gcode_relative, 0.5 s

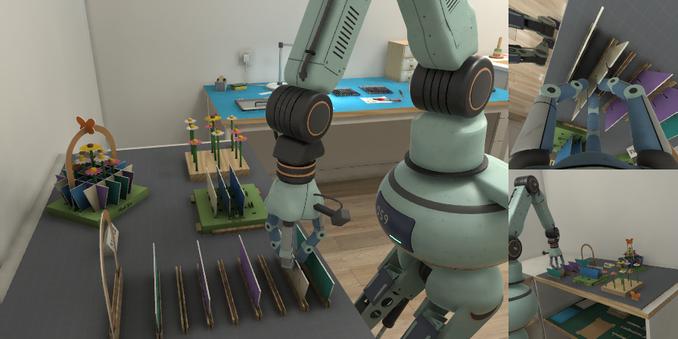R 357 158 65, 1 0 -100, 100 -1 1, 17, tips 0 -17 146, 14 8 146, -14 9 147. Base. Camera 558 696 486, -22 -88 -41, -97 24 0

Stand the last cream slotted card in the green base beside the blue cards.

G91 G1 X0.0 Y0.5 Z0.0 A0.0 B0.0 C0.0 S5.9
M100 (thumb) 0.0 6.4 -0.5
M100 (index) -4.9 -2.7 -0.1
M100 (middle) 6.0 -4.1 -0.1
